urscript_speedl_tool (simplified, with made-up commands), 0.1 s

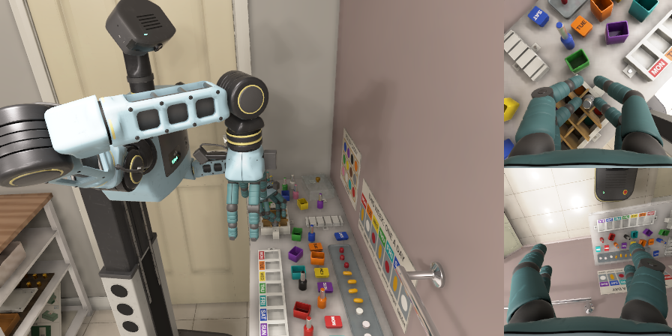R -25 376 546, 0 100 0, 15 0 99, 112, tips 19 -66 131, 19 66 131, -19 66 131, -19 -66 131. L 53 756 1053, 42 84 -34, -72 7 -69, 13, tips 18 15 131, 19 -14 131, -19 -17 131, -19 16 131. Base. Camera 831, -2 46 89, 100 5 0

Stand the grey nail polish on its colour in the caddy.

right: speedl(in_tool([0.000, 0.000, 0.000, 0.00, 0.00, 0.00]), a=5)
right: rq_move(0)
right: set_thumb([0.000, 0.000, 0.000])
right: set_index([0.000, 0.000, 0.000])
right: set_middle([0.000, 0.000, 0.000])
right: set_ring([0.000, 0.000, 0.000])
left: speedl(in_tool([0.000, 0.000, 0.000, 0.00, 0.00, 0.00]), a=5)
left: rq_move(189)
left: set_thumb([0.000, 0.000, 0.000])
left: set_index([0.000, 0.000, 0.000])
left: set_middle([0.000, 0.000, 0.000])
left: set_ring([0.000, 0.000, 0.000])
set_base([0.000, 0.000, 0.00])
